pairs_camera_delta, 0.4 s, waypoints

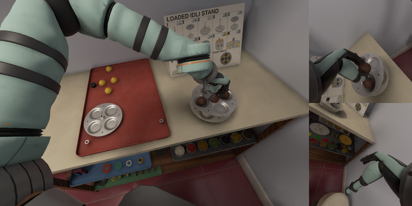R 488 276 289, -1 64 77, 38 -71 59, 81, tips 13 -10 103, 18 89 104, 3 90 105. L 206 -24 447, 13 60 79, -92 37 -13, 28, tips 13 -18 104, 20 -59 106, 6 -59 105. Base. Head 22 41. Camera 507, -8 -61 -79

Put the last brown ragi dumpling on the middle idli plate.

R: position x=+0 y=+0 z=+0 | L: position x=+47 y=+18 z=+27 rotation rx=+0.5 ry=+5.2 rz=+5.6 grip=-15 thumb thumb_x=-1 thumb_y=-6 thumb_z=-1 index index_x=+0 index_y=+4 index_z=-1 middle middle_x=+0 middle_y=+2 middle_z=-1 | base forward=+0 left=+0 turn_left=+0.0
